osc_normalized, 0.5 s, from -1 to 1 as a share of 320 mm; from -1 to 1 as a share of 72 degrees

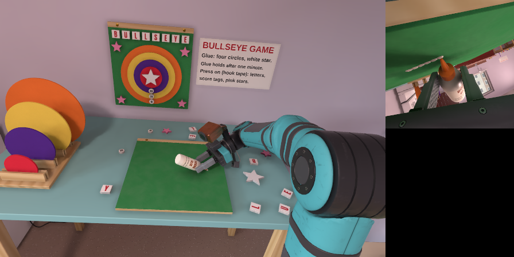R 512 300 40, -58 69 -44, -80 -58 16, 36. Camera -145 188 600, 84 18 -52, 25 -96 8

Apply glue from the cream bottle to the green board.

[-0.006, -0.010, 0.020, 0.000, 0.000, 0.000, 0.53]
